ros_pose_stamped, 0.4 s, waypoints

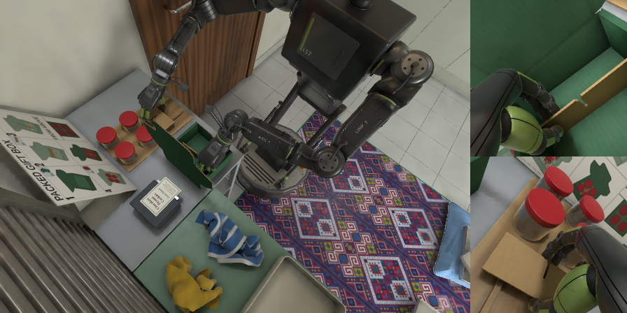R 534 -373 43, 4 0 -100, 100 8 4, 53, tips 14 12 124, 24 80 125, 6 80 126, -10 41 61, -22 40 55. L 522 -79 51, 3 -1 -100, -100 -4 -3, 13, tips 15 -33 125, 24 -61 126, 6 -61 126, -10 -41 66, -22 -39 60. Base. Camera 732 170 872, -34 -22 -91, -71 69 10
right_pose: {position: {x: 0.5344, y: -0.3734, z: 0.0426}, orientation: {x: 0.679, y: 0.734, z: 0.014, w: 0.014}}
right_gripper: {position: 0.0529}
right_thumb: {thumb_x: 0.0144, thumb_y: 0.0123, thumb_z: 0.1242}
right_index: {index_x: 0.0241, index_y: 0.0802, index_z: 0.1249}
right_middle: {middle_x: 0.0060, middle_y: 0.0803, middle_z: 0.1256}
right_ring: {ring_x: -0.0097, ring_y: 0.0408, ring_z: 0.0609}
right_little: {little_x: -0.0217, little_y: 0.0402, little_z: 0.0552}
left_pose: {position: {x: 0.5220, y: -0.0789, z: 0.0515}, orientation: {x: -0.721, y: 0.693, z: -0.015, w: 0.008}}
left_gripper: {position: 0.0130}
left_thumb: {thumb_x: 0.0150, thumb_y: -0.0332, thumb_z: 0.1246}
left_index: {index_x: 0.0236, index_y: -0.0610, index_z: 0.1257}
left_middle: {middle_x: 0.0060, middle_y: -0.0613, middle_z: 0.1256}
left_ring: {ring_x: -0.0098, ring_y: -0.0405, ring_z: 0.0658}
left_little: {little_x: -0.0217, little_y: -0.0392, little_z: 0.0597}
base: {forward: 0.0000, left: 0.0000, turn_left: 0.000}

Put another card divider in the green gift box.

right_pose: {position: {x: 0.5110, y: -0.3393, z: 0.1114}, orientation: {x: 0.659, y: 0.752, z: 0.014, w: 0.014}}
right_gripper: {position: 0.0381}
right_thumb: {thumb_x: 0.0154, thumb_y: 0.0173, thumb_z: 0.1242}
right_index: {index_x: 0.0240, index_y: 0.0783, index_z: 0.1248}
right_middle: {middle_x: 0.0060, middle_y: 0.0773, middle_z: 0.1246}
right_ring: {ring_x: -0.0098, ring_y: 0.0410, ring_z: 0.0608}
right_little: {little_x: -0.0214, little_y: 0.0402, little_z: 0.0551}
left_pose: {position: {x: 0.5229, y: -0.0762, z: 0.0562}, orientation: {x: -0.670, y: 0.736, z: -0.095, w: -0.008}}
left_gripper: {position: 0.0135}
left_thumb: {thumb_x: 0.0150, thumb_y: -0.0332, thumb_z: 0.1247}
left_index: {index_x: 0.0236, index_y: -0.0606, index_z: 0.1257}
left_middle: {middle_x: 0.0061, middle_y: -0.0619, middle_z: 0.1257}
left_ring: {ring_x: -0.0098, ring_y: -0.0404, ring_z: 0.0653}
left_little: {little_x: -0.0215, little_y: -0.0393, little_z: 0.0597}
